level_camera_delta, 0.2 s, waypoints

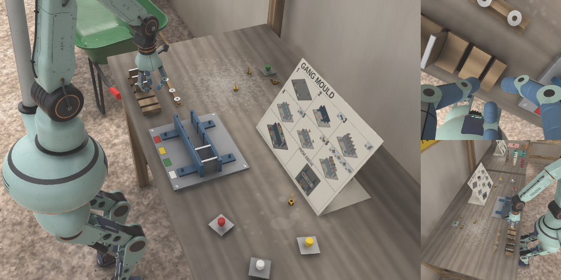R -213 963 1256, 1 100 0, 39 0 -92, 30, tips 0 -23 146, 20 12 147, -20 11 146. Base. Camera 1076, 0 70 71, 100 0 0

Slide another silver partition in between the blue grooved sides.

R469501547500500501501t500500500i500500500m500500500
